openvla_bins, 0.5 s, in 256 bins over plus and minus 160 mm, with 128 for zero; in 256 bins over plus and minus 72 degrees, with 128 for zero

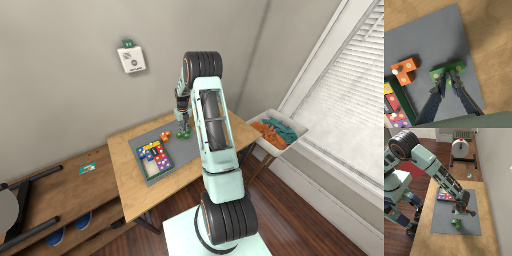R -56 13 885, -1 70 72, 86 -36 36, 14. Base. Camera 703, 0 -70 -71

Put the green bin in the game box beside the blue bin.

115 103 82 128 120 120 0 128 128 128
